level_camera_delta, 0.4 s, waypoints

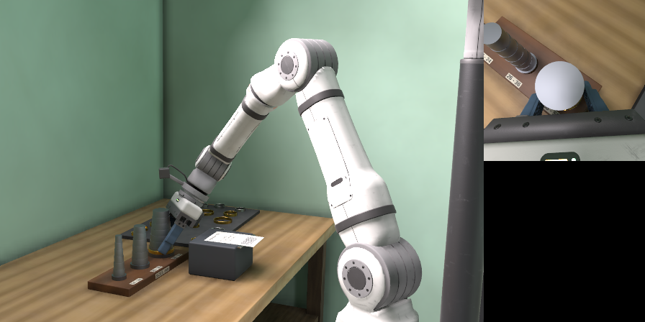R -179 422 1320, -53 83 -18, -33 0 94, 58. Base. Camera 465, 0 17 99, 100 -2 0

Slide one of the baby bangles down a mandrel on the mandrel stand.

R500499500500500500515 B500500500
